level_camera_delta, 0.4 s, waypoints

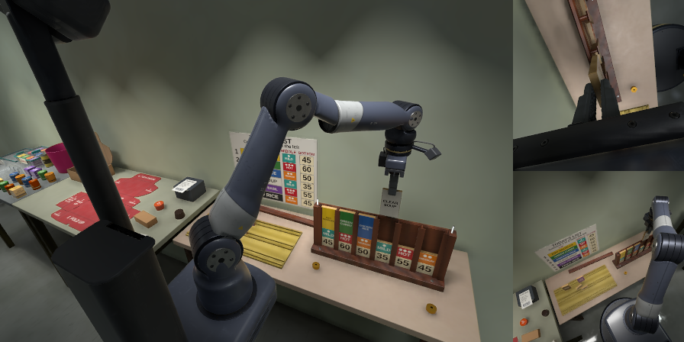R 355 457 675, 1 100 -1, -49 0 -87, 10. Base. Camera 764, -5 46 89, 99 11 0

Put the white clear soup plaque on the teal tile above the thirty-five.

R500527502500500500490
